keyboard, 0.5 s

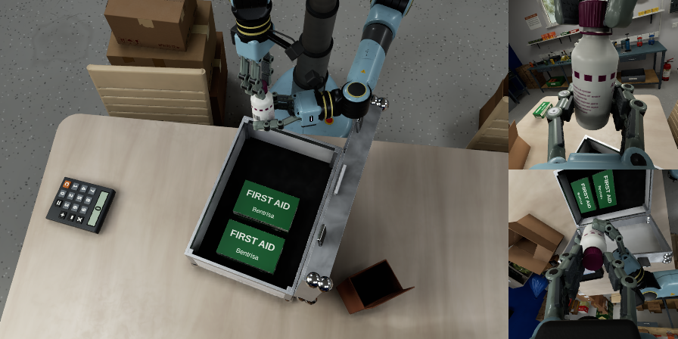R -4 839 511, 7 96 -27, 56 18 81, 29. L -18 926 485, -99 3 -16, -15 27 95, 41. Camera 1637, -2 93 36, 100 2 0

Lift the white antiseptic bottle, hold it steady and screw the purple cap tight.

R> d1 i1 e18 l5 x6 L> x11
